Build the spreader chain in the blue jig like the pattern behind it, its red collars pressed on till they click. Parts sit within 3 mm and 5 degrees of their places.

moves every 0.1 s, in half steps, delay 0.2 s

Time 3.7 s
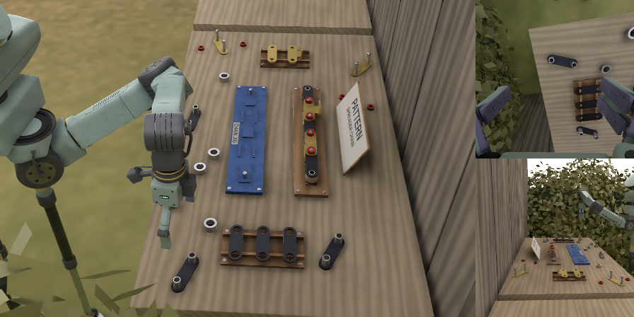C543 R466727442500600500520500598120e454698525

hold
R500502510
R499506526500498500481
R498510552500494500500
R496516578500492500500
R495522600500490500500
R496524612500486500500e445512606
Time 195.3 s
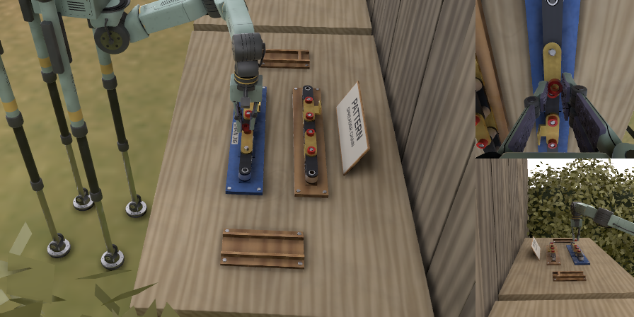C543 R503755553499600501400499506020e483705639

R504518490
hold
hold
R502500502
hold
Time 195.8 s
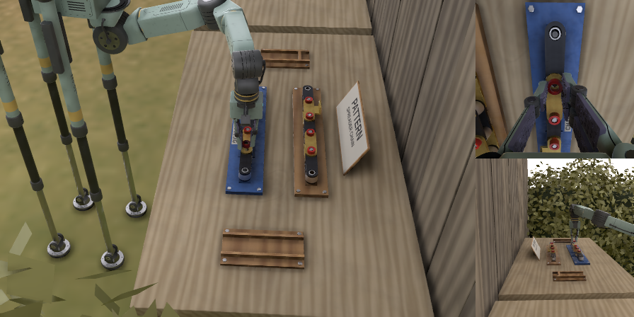C543 R504759544500600500400500506020e483708631

hold
R502500502
hold
hold
hold
R500502500
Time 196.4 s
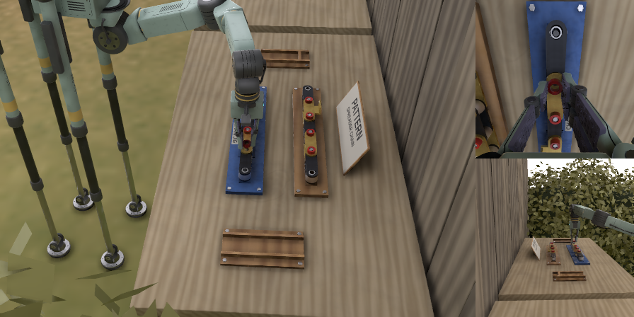C543 R504759544500600500400500506020e483708631

R500506500
R498510500
R498510500
R500510500
R502510500
R502510500
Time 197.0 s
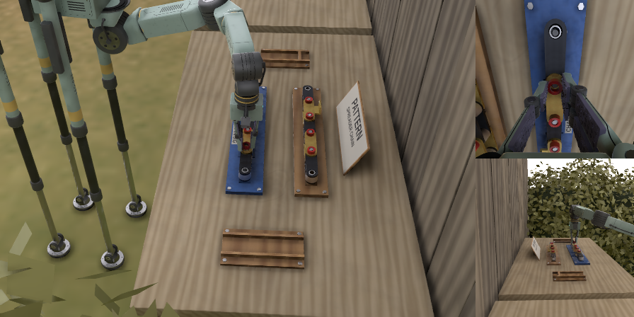C543 R504761544500600500400500506020e483709631

R500510500
R500510500
R500514500
R500518500
R500522500
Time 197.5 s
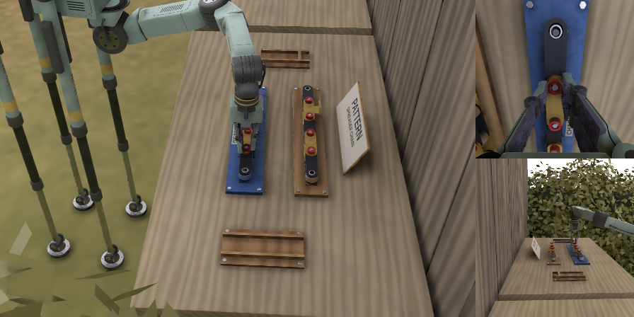C543 R504763544500600500400500506020e483710632

R500524500
R500528500
R500530500
hold
hold
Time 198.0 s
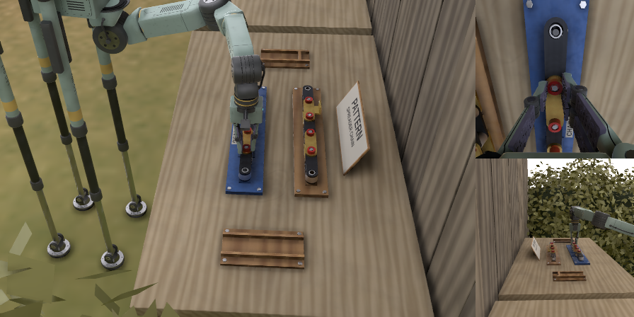C543 R504764544501600499400501505021e484710632

R500514500
R500504500502502502510
R500502500
R500502500500500500500
hold
R502498500
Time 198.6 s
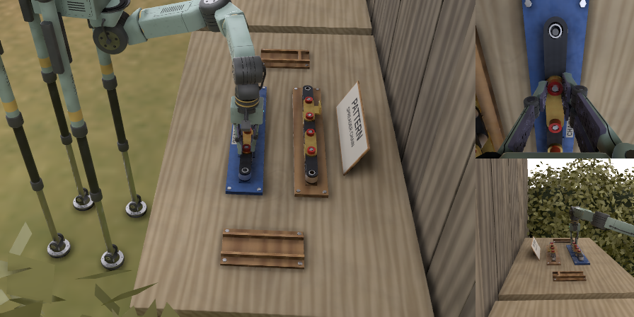C543 R504764544500600500400500506024e484710632

R500486500
R498468500
R498440500
R498418502
R486402512
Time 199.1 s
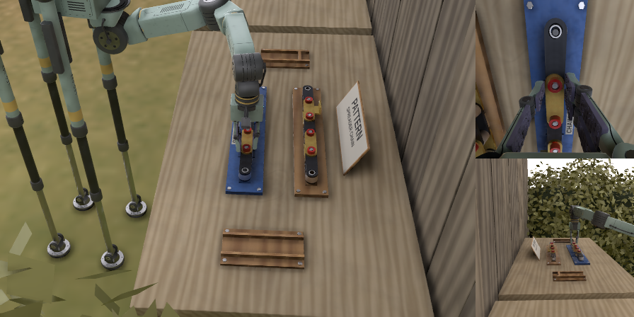C543 R504761544500600500400500506030e483709632

R475398525500500500540
R455422547500500500540
R436454566502500500540
R432482570502500500540e504488576
R438496564500500502536e512512566
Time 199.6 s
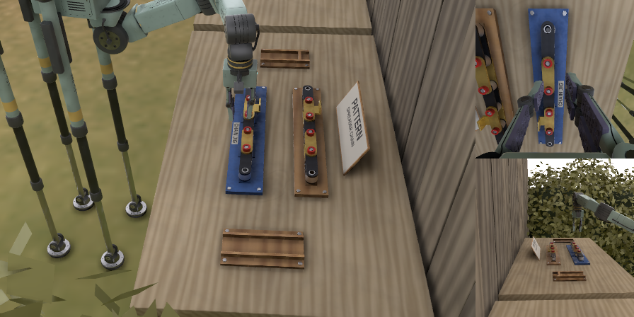C543 R498736550500600499400500506037e479697636

R453502548e508512548
R469502531e501502528
R484502515e500500512
hold
hold
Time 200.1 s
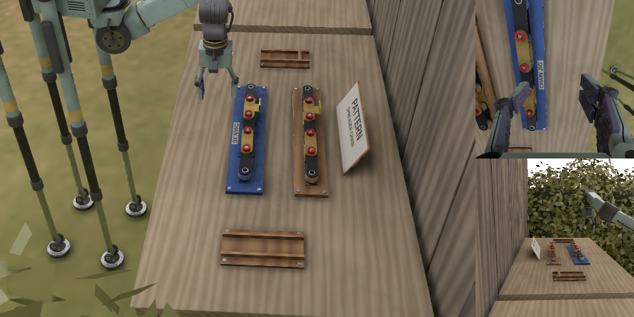C543 R483734565500600499400501506080e480696652

hold
hold
hold
R498500500
hold
hold
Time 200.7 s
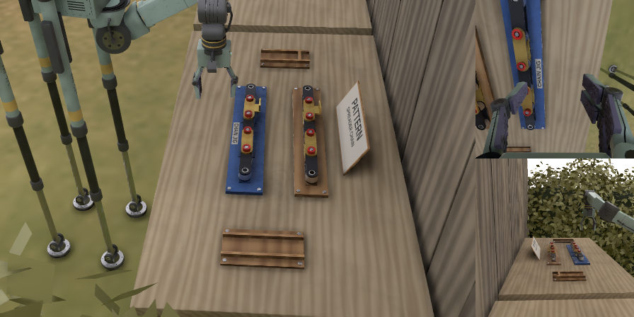C543 R483734565500600500400500506081e480696653

hold
hold
hold
hold
hold
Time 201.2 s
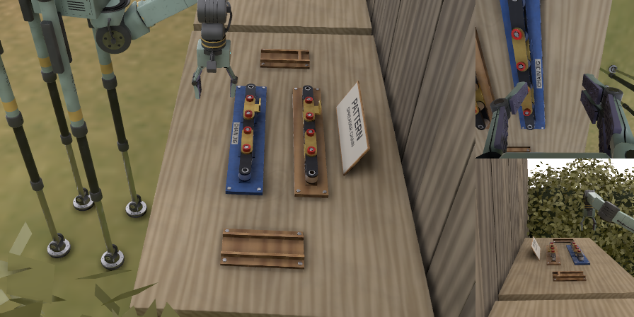C543 R483734565500600500400500506081e480696653

hold
hold
hold
hold
hold
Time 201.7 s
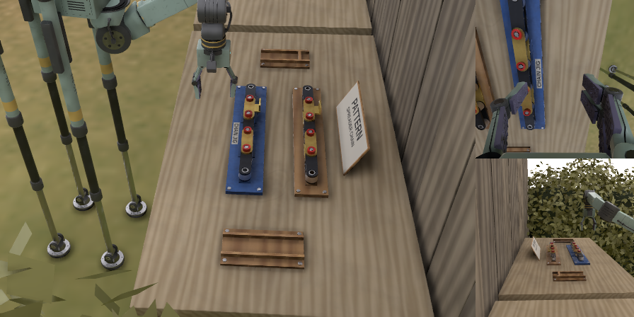C543 R483734565500600500400500506081e480696653

done
